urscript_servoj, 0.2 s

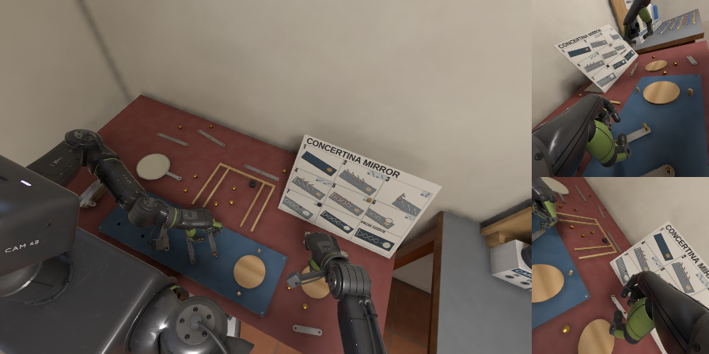R joints 67 109 -78 131 96 -41 -11, 319 -370 142, 0 0 -100, 86 50 0, 14, tips 17 27 106, 18 67 108, 7 43 74, -10 40 66, -22 39 60. L joints 66 29 -105 136 12 -58 83, 268 -70 61, -5 -33 -94, -70 68 -20, 12, tips 17 -27 106, 17 -64 108, 6 -44 68, -10 -42 60, -22 -40 54. Torso joints 456. Base. Camera 77 -300 838, 52 18 -84, 41 -91 6
servoj([1.1741, 1.8995, -1.3656, 2.2795, 1.6777, -0.7212, -0.1986]) # right
rq_move(219) # right
set_thumb([0.017, 0.027, 0.106]) # right
set_index([0.018, 0.067, 0.108]) # right
set_middle([0.007, 0.043, 0.074]) # right
set_ring([-0.010, 0.040, 0.066]) # right
set_little([-0.022, 0.039, 0.060]) # right
servoj([1.1463, 0.5123, -1.8254, 2.3726, 0.2116, -1.0144, 1.4571]) # left
rq_move(222) # left
set_thumb([0.017, -0.027, 0.106]) # left
set_index([0.017, -0.064, 0.108]) # left
set_middle([0.006, -0.044, 0.068]) # left
set_ring([-0.010, -0.042, 0.060]) # left
set_little([-0.022, -0.040, 0.054]) # left
set_torso([0.456])
set_base([0.000, 0.000, 0.0000])

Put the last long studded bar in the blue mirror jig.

servoj([1.1453, 1.8044, -1.3807, 2.1695, 1.5638, -0.6861, -0.0619]) # right
set_little([-0.021, 0.039, 0.059]) # right
servoj([1.2615, 0.6292, -1.8093, 2.4373, 0.3442, -0.9827, 1.4165]) # left
rq_move(227) # left
set_thumb([0.018, -0.029, 0.106]) # left
set_index([0.017, -0.065, 0.108]) # left
set_middle([0.006, -0.044, 0.073]) # left
set_ring([-0.010, -0.042, 0.061]) # left
set_little([-0.022, -0.040, 0.055]) # left
set_base([0.000, 0.000, -0.0003])
